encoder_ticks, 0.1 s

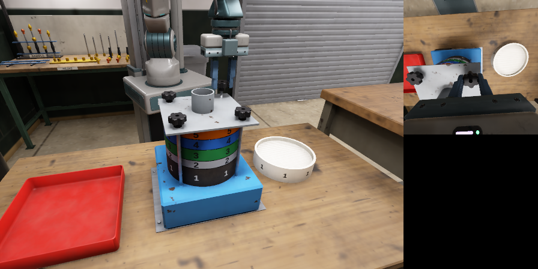R joints 35 19 38 113 -15 53 -152, 496 -23 290, 0 0 -100, 30 95 0, 33. Torso joints 544. Base. Camera 943 -386 461, -72 48 -50, 55 83 1
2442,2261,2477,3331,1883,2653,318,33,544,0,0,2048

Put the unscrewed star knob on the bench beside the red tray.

2463,2222,2459,3325,1922,2684,374,23,544,0,0,2048
